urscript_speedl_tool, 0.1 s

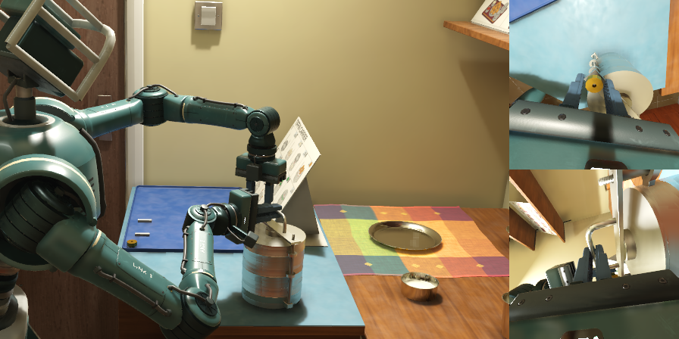R 74 583 1508, 78 7 62, -7 100 -3, 7. L 40 603 1583, 0 100 0, 89 0 -46, 33. Base. Camera 797, 1 31 95, 100 -5 0

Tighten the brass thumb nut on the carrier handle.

speedl(in_tool([0.000, 0.000, 0.000, 0.00, 0.00, 0.00]), a=5) # right
rq_move(255) # right
speedl(in_tool([0.000, 0.000, 0.000, 0.00, 0.00, -2.22]), a=5) # left
rq_move(178) # left
set_base([0.000, 0.000, 0.00])
